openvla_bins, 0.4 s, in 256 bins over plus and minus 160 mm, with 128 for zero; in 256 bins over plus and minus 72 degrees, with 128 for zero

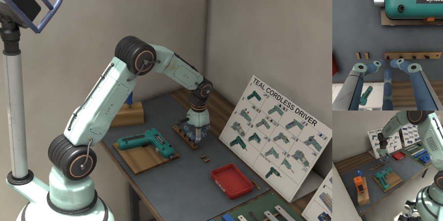R 123 110 1882, 0 80 60, -1 -60 80, 15, tips 0 -16 147, 14 8 146, -13 8 146. Base. Camera 1263, 0 -80 -59

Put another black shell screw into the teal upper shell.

122 142 134 128 128 128 27 128 128 128 128 128 128 128 128 128 128 128 128
